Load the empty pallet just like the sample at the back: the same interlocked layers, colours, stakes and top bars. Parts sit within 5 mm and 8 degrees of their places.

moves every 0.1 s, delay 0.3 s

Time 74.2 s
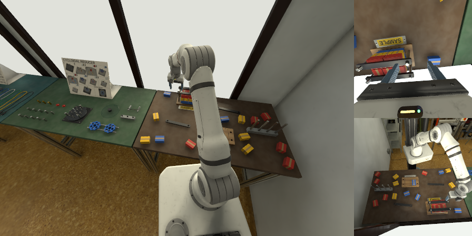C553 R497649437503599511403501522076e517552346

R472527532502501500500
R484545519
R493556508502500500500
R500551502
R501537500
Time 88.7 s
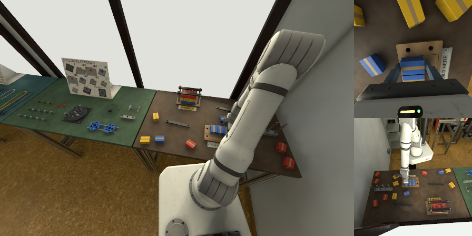C553 R585678358500600500482500402067e565535323

R505486528500533500500
R506494529500535501500
R506498529500536501500
R506502529500536500500
R506506529500536500500
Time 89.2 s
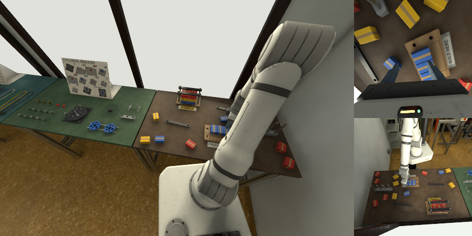C553 R587665367500600500447500415076e561531319

R506512528500535500500
R505517525501532500500
R503520518501523500500
R502519511501514500500
R501514504500506500500
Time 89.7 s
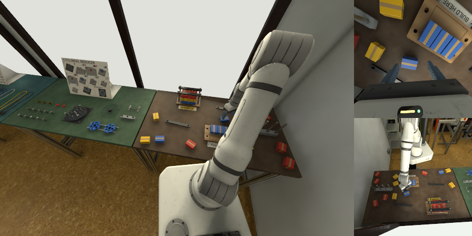C553 R590667382499600499407499464076e563538328

R500507502500502500500
R500502500
R500500500
hold
hold
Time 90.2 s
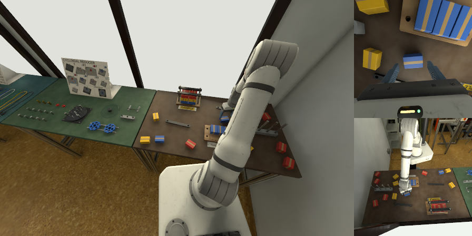C553 R591675388499600499401499487076e566544335

R499505500
R499511501
R499517501
R500519500500500500492
R500515499
R500510500
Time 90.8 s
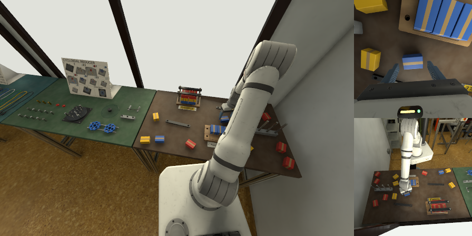C553 R591677388499600500401499487076e566546336

hold
R500501500
hold
R500500499500500500483
R500500500
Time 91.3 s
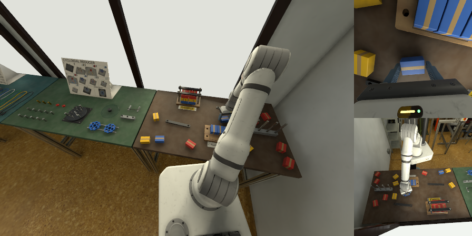C553 R591684388499600500401499487068e567550339

hold
hold
hold
hold
R500490499
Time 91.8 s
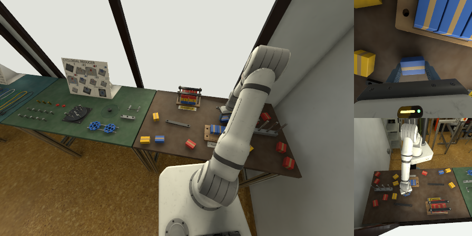C553 R591684388500600500401499487059e568550339

R499479496
R496466485500503500500
R492459471500506500500
R489460456500509500500
R486467447500511500500
R485478441499512500500
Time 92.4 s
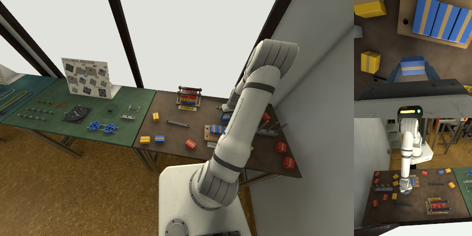C553 R590674384500600500401500490059e565544334

R485487440499512501500
R486500445499512501500
R488510453500510500500
R492515470499506500500
R496514486499503500500
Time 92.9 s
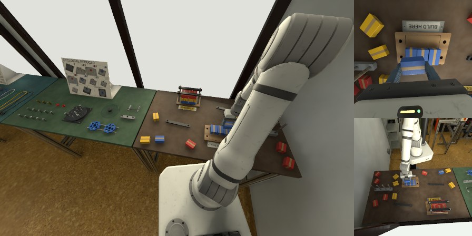C553 R583661356499600500400499509059e558527312

R499510496
R500506499
hold
hold
hold
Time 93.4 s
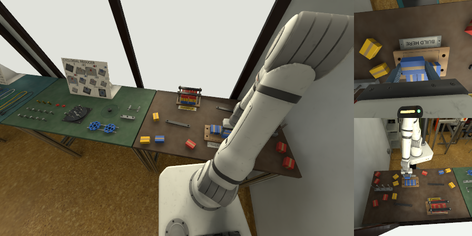C553 R580668345500600499402500517059e558526309

hold
R500505500
R500511500
R501517500
R501520501
R500518501
R500514501
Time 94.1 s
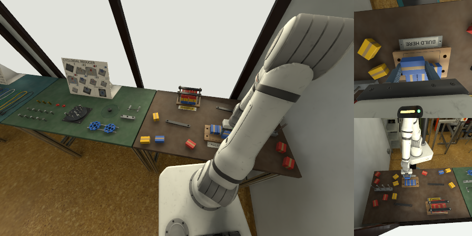C553 R580670345500600500402500517059e560527312

R500509501
R500506500500500500514
R500502500500500500508
hold
hold
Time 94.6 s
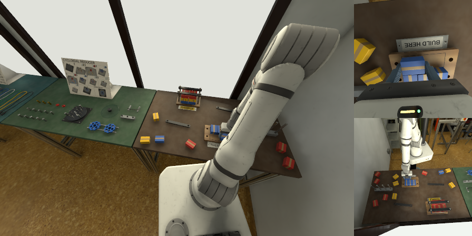C553 R580678346500600499402500517059e564532319

hold
hold
R500489500
R497478500500500500509
R483467500500499500500
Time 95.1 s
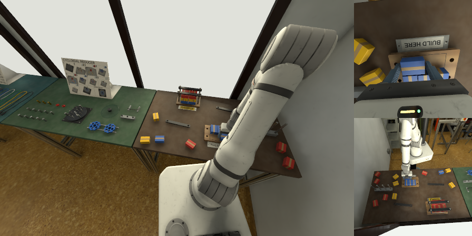C553 R580679346500600499402500517067e564533320

R466465500500498500500
R449473500500497500500
R438485499500497500500
R433494499500497501500
R432498500500497501500
